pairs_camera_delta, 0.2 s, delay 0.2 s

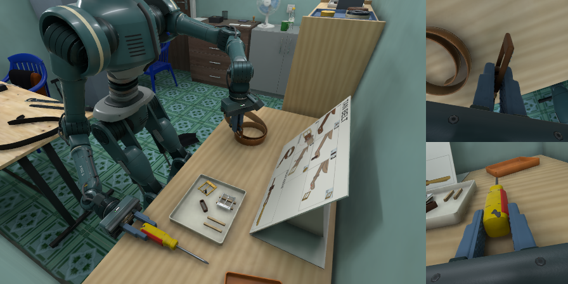R -178 242 582, 89 29 -35, -46 56 -69, 28. L 86 -52 775, 1 76 65, -91 28 -32, 8. Base. Camera 568, -1 -78 -63

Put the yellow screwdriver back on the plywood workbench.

R: grip=+18 | L: position x=+0 y=+0 z=+0 rotation rx=+0.1 ry=+0.0 rz=+0.0 grip=-8
